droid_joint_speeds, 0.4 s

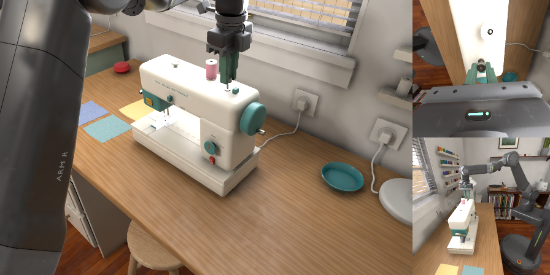R joints -65 51 43 0 87 -70, 400 568 328, 0 0 -100, 71 71 0, 19. Torso joints 481. Camera 300 -94 674, 5 78 -63, 100 -7 0

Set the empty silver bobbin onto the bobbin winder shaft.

[0.00, 0.02, 0.06, 0.00, -0.08, 0.00, 0.92, 0.000]
